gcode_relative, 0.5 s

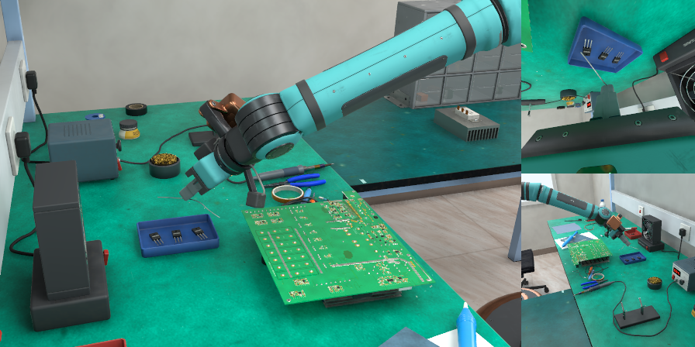R 837 -234 103, 48 -53 -70, 74 67 0, 0. Camera 1001 706 582, -27 -86 -42, -96 30 1

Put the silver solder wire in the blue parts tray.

G91 G1 X4.2 Y-2.3 Z-2.8 A0.2 B-0.1 C-1.0 S0.2
